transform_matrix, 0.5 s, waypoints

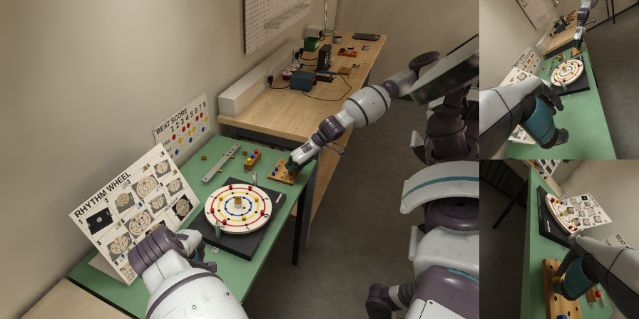R 566 -320 38, 33 -11 -94, 55 83 10, 0, tips 21 43 153, 24 73 155, 9 54 88. L 598 388 215, 1 0 -100, -42 91 0, 42, tips 22 -27 153, 34 -89 154, 9 -89 154. Base. Camera 246 748 923, 39 -70 -60, -89 -46 -4
right matrix: -0.766 0.553 0.329 0.566 0.551 0.827 -0.107 -0.320 -0.332 0.099 -0.938 0.038; gripper: 0.000; thumb: 0.021 0.043 0.153; index: 0.024 0.073 0.155; middle: 0.009 0.054 0.088
left matrix: -0.910 -0.415 0.013 0.598 -0.415 0.910 0.002 0.388 -0.013 -0.003 -1.000 0.215; gripper: 0.042; thumb: 0.022 -0.027 0.153; index: 0.034 -0.089 0.154; middle: 0.009 -0.089 0.154
base: 0.000 0.000 0.000

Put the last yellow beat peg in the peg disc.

right matrix: -0.785 0.521 0.335 0.574 0.522 0.848 -0.095 -0.303 -0.334 0.100 -0.937 0.087; thumb: 0.022 0.052 0.150; index: 0.025 0.065 0.152; middle: 0.009 0.054 0.081
left thumb: 0.022 -0.026 0.153; middle: 0.009 -0.090 0.154
